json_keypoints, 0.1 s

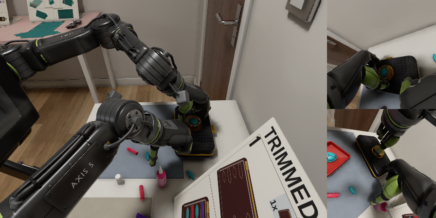R 562 22 50, 3 2 -100, 77 64 3, 70, tips 15 -12 123, 15 102 125, 6 44 74, -10 40 66, -21 39 59. L 616 135 60, 0 -1 -100, -85 -53 0, 34, tips 15 -13 124, 15 -80 125, 7 -44 71, -10 -41 61, -22 -40 56. Base. Camera 604 -295 475, -13 74 -66, 99 13 -5
{"right": {"points": [558.8, 19.9, 170.4, 527.6, -6.7, 49.0, 597.0, 50.8, 52.0], "thumb": [15.2, -12.2, 122.8], "index": [15.5, 102.3, 124.5], "middle": [6.1, 43.7, 74.2], "ring": [-9.8, 40.4, 66.2], "little": [-21.5, 38.9, 59.3]}, "left": {"points": [615.8, 135.8, 179.6, 593.1, 120.6, 59.7, 638.9, 149.2, 59.6], "thumb": [15.1, -13.1, 124.5], "index": [14.7, -80.0, 125.4], "middle": [6.6, -44.3, 70.9], "ring": [-10.3, -40.9, 60.5], "little": [-22.1, -40.3, 55.6]}, "base": [0.0, 0.0, 0.000]}

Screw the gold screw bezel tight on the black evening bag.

{"right": {"points": [559.3, 20.4, 163.1, 531.2, -3.7, 42.9, 589.1, 44.5, 43.3], "thumb": [15.1, -12.3, 122.8], "index": [17.1, 91.6, 127.5], "middle": [6.1, 43.7, 74.1], "ring": [-9.8, 40.5, 66.4], "little": [-21.2, 38.8, 59.1]}, "left": {"points": [614.0, 134.1, 178.4, 600.3, 110.9, 58.5, 628.5, 155.8, 58.3], "thumb": [15.4, -13.8, 124.5], "index": [14.7, -79.9, 125.4], "middle": [6.6, -43.6, 72.4], "ring": [-10.3, -40.9, 62.5], "little": [-21.3, -38.6, 57.8]}}
